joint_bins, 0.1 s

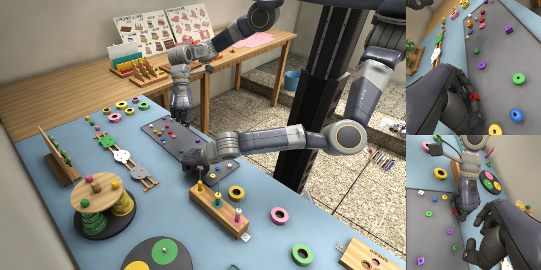R joints 68 54 -82 100 73 -68 -28, 473 -202 944, 2 2 -100, 62 78 3, 12, tips 17 28 106, 17 67 108, 7 43 74, -10 40 66, -22 39 59. L joints 3 49 -67 51 76 -49 -51, 522 -100 807, 2 -7 -100, -18 98 -7, 3, tips 18 -33 105, 19 -59 107, 6 -44 72, -10 -40 64, -22 -39 58. Torso joints 630. Base. Camera 907 356 1444, -53 -58 -62, -74 67 0

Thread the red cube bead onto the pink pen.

128 128 128 128 128 128 128 34 128 128 128 128 128 128 128 128 128 128 128 128 128 128 128 131 130 128 133 127 124 131 1 128 128 128 128 128 128 128 128 127 128 128 127 128 128 128 128 128 128 128
